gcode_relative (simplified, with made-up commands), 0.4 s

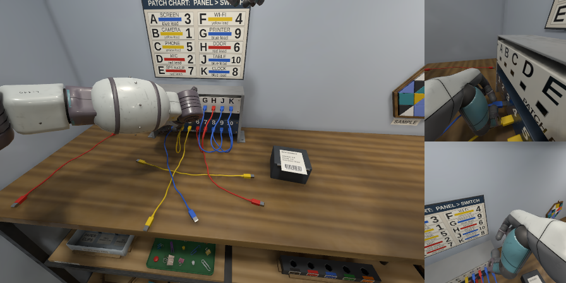R 837 -131 502, 42 34 -84, 64 -77 0, 14, tips 24 34 133, 26 82 136, 9 54 93. L 940 119 73, 53 -7 -84, -17 -99 -3, 1, tips 22 -42 133, 27 -70 137, 9 -56 78. Base. Head -5 34. Camera 262 -8 460, 83 -7 -56, -9 -100 0

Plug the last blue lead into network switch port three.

T1 G91 G1 X0.0 Y0.0 Z0.0 A0.0 B0.0 C0.0 S13.2
T2 G91 G1 X-6.5 Y0.2 Z2.3 A0.0 B0.0 C0.0 S0.2
